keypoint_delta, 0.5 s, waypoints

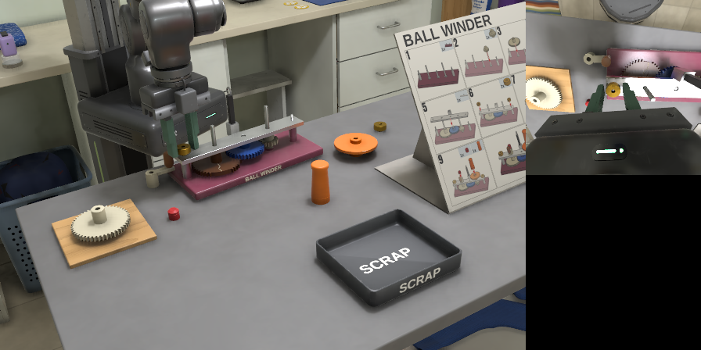R -176 460 957, 0 100 0, 77 0 63, 33. Camera 543, -3 48 87, 100 7 0

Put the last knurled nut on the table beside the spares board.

R501499500496500554501501445
